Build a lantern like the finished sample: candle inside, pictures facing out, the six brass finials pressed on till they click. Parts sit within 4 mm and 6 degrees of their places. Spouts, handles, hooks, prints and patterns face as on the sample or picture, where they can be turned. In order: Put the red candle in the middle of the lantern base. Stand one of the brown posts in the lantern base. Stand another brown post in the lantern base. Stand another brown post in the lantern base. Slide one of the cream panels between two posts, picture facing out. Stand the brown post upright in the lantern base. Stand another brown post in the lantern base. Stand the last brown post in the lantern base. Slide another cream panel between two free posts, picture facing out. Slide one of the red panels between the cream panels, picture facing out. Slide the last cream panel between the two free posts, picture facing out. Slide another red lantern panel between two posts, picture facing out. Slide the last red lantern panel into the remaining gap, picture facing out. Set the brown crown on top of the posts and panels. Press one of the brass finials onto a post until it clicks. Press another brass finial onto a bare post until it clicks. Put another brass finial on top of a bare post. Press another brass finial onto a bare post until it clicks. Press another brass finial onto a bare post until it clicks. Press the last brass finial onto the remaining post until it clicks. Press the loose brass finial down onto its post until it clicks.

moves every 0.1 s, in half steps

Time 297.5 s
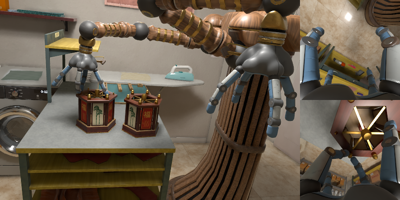C519 R423585516488599497502497400015t500483676i630500671m499517676r376500674e487514607 L573549394500600500498500600195t500610679i610500679m500390679r390500679e501481468

R502470502t500497501i505500496m500503501r493500495e503482490
R506460503t500496502i510500492m500504502r486500490
R514456505t500496502i512500490r485500490
R533462515500498500500i511500491m501503501r487500490
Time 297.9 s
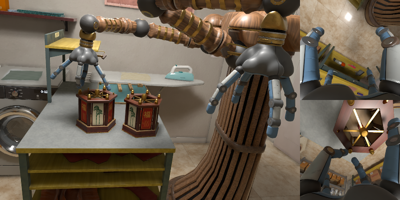C519 R424577516487599497502497400023t500479678i637500665m499521678r365500667e488509608 L572549394500600500498500600195t500610679i610500679m500390679r390500679e501481468

R551476527500494500500t500498501i508500494m501502501r490500492
R566486547500492500500i505500496r493500494e501484570
R574490568500490500500m500501501e503486589
R566496587502490500500r498500498e508492599
